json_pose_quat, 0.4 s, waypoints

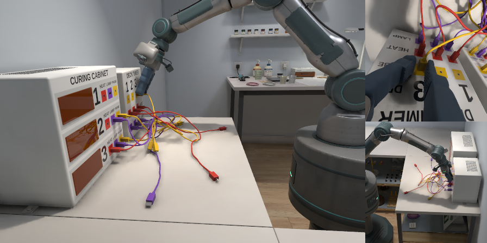R 732 189 163, 31 33 -89, -41 89 19, 21. Base. Camera 164 904 314, 45 -84 -30, -88 -47 -3
{"arm": {"position": [0.732, 0.189, 0.163], "rotation": [0.187, -0.188, 0.955, 0.134], "gripper": 0.021}, "base": [0.000, 0.000, 0.000]}

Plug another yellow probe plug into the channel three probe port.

{"arm": {"position": [0.723, 0.186, 0.182], "rotation": [0.183, -0.197, 0.954, 0.134]}}
